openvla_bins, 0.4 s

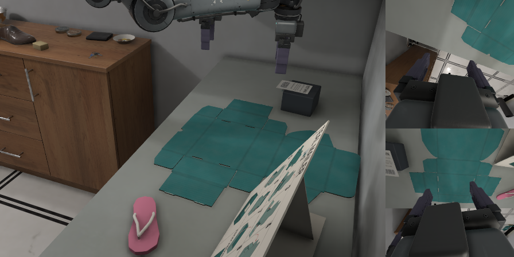R 245 -185 1063, -1 85 52, -19 51 -84, 94. L 53 -308 1350, 0 85 52, -19 51 -84, 94. Base. Camera 670, 0 -85 -52

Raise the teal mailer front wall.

121 132 131 126 127 123 255 131 135 125 127 139 134 255 128 128 128
